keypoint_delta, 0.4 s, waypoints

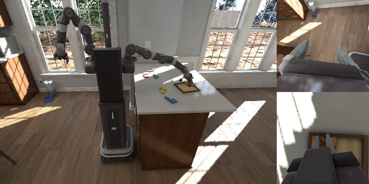R 604 730 1461, 53 79 30, 49 0 -87, 22. L -740 461 1362, -41 73 55, 91 40 14, 94. Base. Camera 769, 1 51 86, 100 -1 0

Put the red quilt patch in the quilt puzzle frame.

R498482501500500500500500500 L500500500500500500500500500 B500500500
